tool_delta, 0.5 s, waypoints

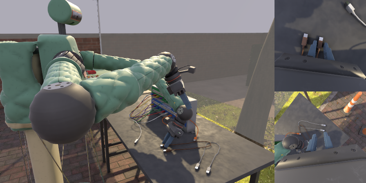R 215 274 732, 49 87 -9, -19 0 -98, 24. L 150 573 905, -51 86 -11, -20 0 98, 24. Base. Camera 590, 0 28 96, 100 2 0

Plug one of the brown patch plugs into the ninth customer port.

R500500500 L500500500500500500476 B500500500
